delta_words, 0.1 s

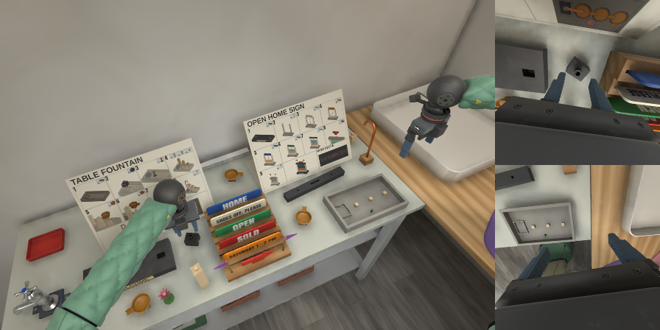R 498 689 645, 0 100 0, 87 0 49, 110. L -269 839 457, 0 100 0, 95 0 31, 45. Camera 924, -6 75 66, 100 8 0

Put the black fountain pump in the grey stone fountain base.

R right 0 tipaway 0 L down 4 tipaway 0
